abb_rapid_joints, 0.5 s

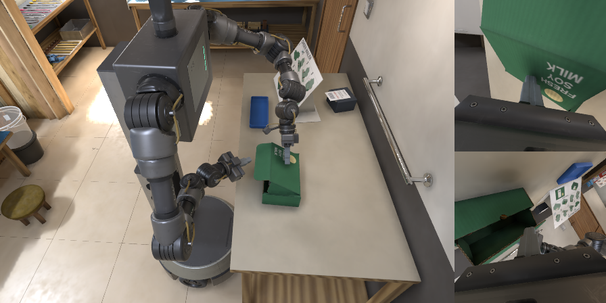R joints 8 33 -93 120 40 -22 -151, 290 -3 918, 62 71 -34, -63 70 33, 0. L joints 62 27 -96 103 -39 -19 -31, 452 20 908, 10 -57 -82, 0 82 -57, 0. Torso joints 877. Base. Camera 368 -776 1821, -14 66 -74, 99 15 -5
T_ROB_R: MoveAbsJ [8.4,33.2,-92.5,119.7,39.9,-21.6,-151.0], vmax, fine, tool0;
T_ROB_R: g_MoveTo 0.0;
T_ROB_L: MoveAbsJ [61.8,27.4,-95.6,102.6,-39.4,-19.4,-30.7], vmax, fine, tool0;
T_ROB_L: g_MoveTo 0.0;
Set_torso [876.9];
Set_base [0.0,0.0,0.0];

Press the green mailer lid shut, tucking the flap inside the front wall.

T_ROB_R: MoveAbsJ [11.6,32.7,-91.5,113.4,36.7,-17.1,-146.1], vmax, fine, tool0;
T_ROB_R: g_MoveTo 0.3;
T_ROB_L: MoveAbsJ [61.8,27.3,-95.6,102.4,-39.3,-19.3,-30.8], vmax, fine, tool0;
T_ROB_L: g_MoveTo 0.4;
Set_base [-0.1,0.0,0.0];
